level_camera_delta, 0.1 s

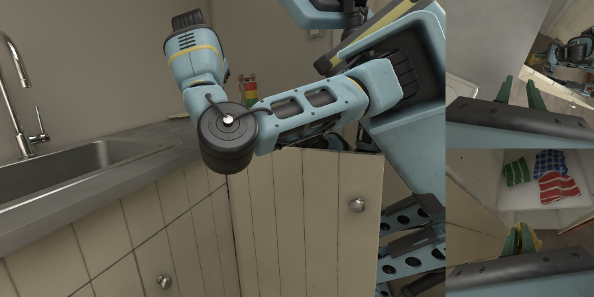R 157 374 821, -62 74 27, 40 0 92, 10. L -22 53 679, 17 88 44, 93 0 -37, 30. Base. Camera 1064, -3 26 96, 99 12 0

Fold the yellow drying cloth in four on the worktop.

R522495504499500499495 L500500500
